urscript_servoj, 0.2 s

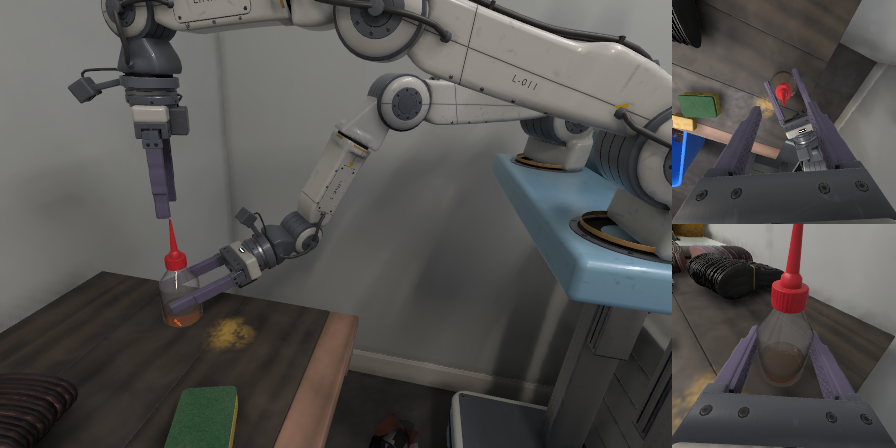R joints -25 81 71 151 51 13, 892 197 748, 66 71 -24, 74 -68 0, 59. L joints 0 63 34 0 82 -152, 886 190 908, 1 0 -100, 48 -88 1, 60. Torso joints 635. Camera 531 640 1099, 19 -90 -39, -97 -23 4
servoj([-0.4331, 1.4216, 1.2333, 2.6398, 0.8828, 0.2350]) # right
rq_move(66) # right
servoj([0.0083, 1.0985, 0.6006, 0.0004, 1.4293, -2.6543]) # left
rq_move(64) # left
set_torso([0.635])

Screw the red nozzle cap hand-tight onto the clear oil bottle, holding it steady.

rq_move(96) # right
servoj([0.0083, 1.0981, 0.6019, 0.0004, 1.4281, -2.6542]) # left
